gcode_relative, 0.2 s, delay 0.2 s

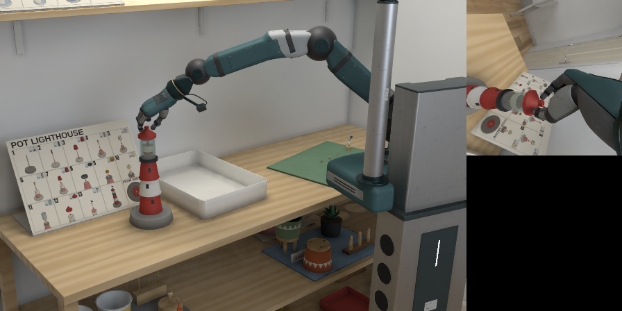R 398 669 313, 56 13 -82, -19 98 3, 12, tips 15 27 124, 16 66 125, 7 44 72. Base. Camera -1275 1140 833, 86 -39 -33, -41 -91 0

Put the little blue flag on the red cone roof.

G91 G1 X-18.9 Y-3.8 Z12.3 A0.1 B0.1 C1.6 S12.5
